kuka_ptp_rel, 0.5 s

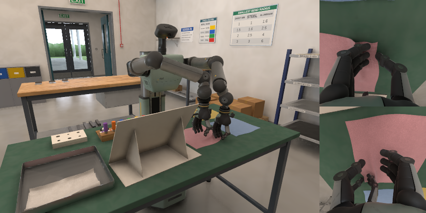R joints 106 9 -120 76 -66 22 -23, 607 -64 59, 0 1 -100, -100 -1 0, 36, tips 0 -28 145, 23 26 147, 0 26 146, -23 26 147. L joints 100 -2 -130 54 -62 33 -30, 647 51 18, -4 0 -100, 100 -1 -4, 12, tips 0 15 144, 23 -14 146, 0 -15 146, -23 -15 146. Torso joints 683. Base. Camera 1381 -801 537, -82 48 -30, 51 86 0

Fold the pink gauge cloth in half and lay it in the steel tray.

R: PTP_REL {A1 -0.02, A2 -0.05, A3 -0.02, A4 -0.10, A5 0.00, A6 0.04, A7 -0.04}
R: GRIP(36.5)
L: PTP_REL {A1 0.50, A2 1.07, A3 1.01, A4 2.44, A5 -0.38, A6 -1.11, A7 0.80}
L: GRIP(24.9)
L: SET_thumb({thumb_x 0.0, thumb_y 5.6, thumb_z 0.4})
L: SET_index({index_x 0.0, index_y -3.1, index_z 0.3})
L: SET_middle({middle_x 0.0, middle_y -1.0, middle_z 0.5})
L: SET_ring({ring_x 0.0, ring_y -2.6, ring_z 0.0})
